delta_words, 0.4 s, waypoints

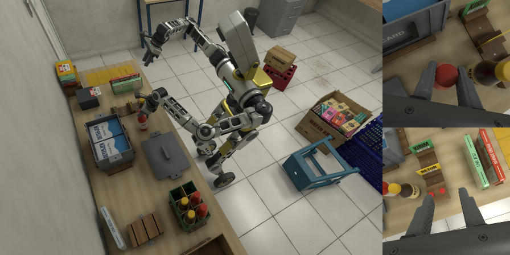R -193 772 1008, -49 85 -19, -34 1 94, 37. L -200 914 747, -55 83 11, 20 0 98, 29. Base. Camera 1067, 7 81 59, 100 -9 0

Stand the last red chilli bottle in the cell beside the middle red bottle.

R right 0 L up 62 tipaway 0 close 10 B500500500
